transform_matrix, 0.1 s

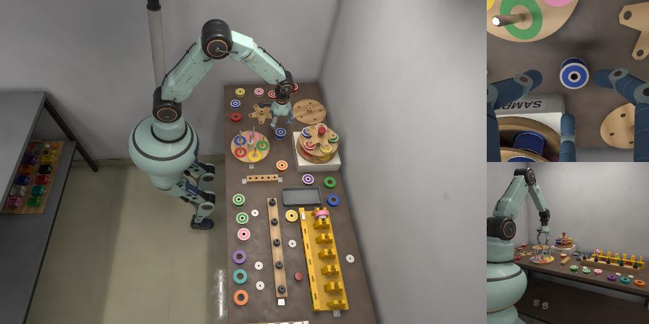R 462 25 117, -1 0 -100, 56 83 0, 62, tips 0 -39 146, 34 20 147, -33 19 147. Base. Camera 242 -947 1290, 3 54 -84, 100 -5 0
matrix: -0.829 0.559 -0.007 0.462 0.559 0.829 -0.001 0.025 0.005 -0.005 -1.000 0.117; gripper: 0.062; thumb: 0.000 -0.039 0.146; index: 0.034 0.020 0.147; middle: -0.033 0.019 0.147
base: 0.000 0.000 0.000

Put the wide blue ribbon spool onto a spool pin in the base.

matrix: -0.835 0.550 0.002 0.481 0.550 0.835 0.000 0.033 -0.002 0.001 -1.000 0.098; middle: -0.033 0.020 0.146
